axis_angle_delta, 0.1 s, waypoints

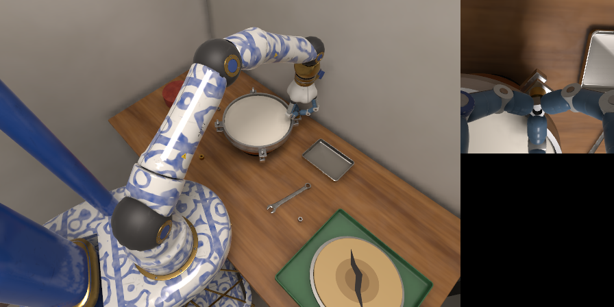R 572 303 891, -1 0 -100, -9 -100 0, 9, tips 0 -13 132, 12 6 132, -10 6 131. Base. Camera 191 -252 1642, 13 54 -83, 94 -33 -7

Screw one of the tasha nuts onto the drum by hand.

position: 0.0 0.0 -0.2; rotation: -0.03 0.01 -1.00 23.2; gripper: 0.0; thumb: 0.0 0.1 0.0; index: -0.2 -0.1 -0.1; middle: 0.2 -0.1 0.0
base: 0.0 0.0 0.0
